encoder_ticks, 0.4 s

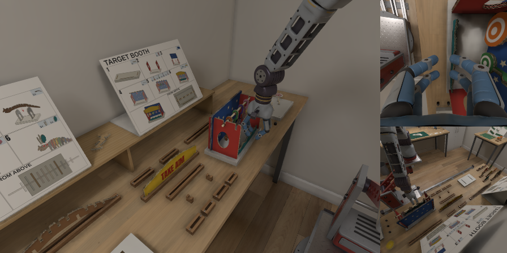R joints 109 46 106 3 25 -30, 65 -531 878, 1 -6 -100, 14 -99 6, 21, tips 18 -17 146, 18 20 146, -18 19 146, -18 -17 146. Torso joints 495. Base. Camera 780 -249 1387, -62 -56 -55, -66 75 -2
3283,2571,3252,2088,2337,1712,21,18,-17,146,18,20,146,-18,19,146,-18,-17,146,495,0,0,2048

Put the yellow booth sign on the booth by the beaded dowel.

3228,2454,3372,2074,2347,1796,20,18,-18,147,18,18,146,-18,19,146,-18,-17,147,495,0,0,2048
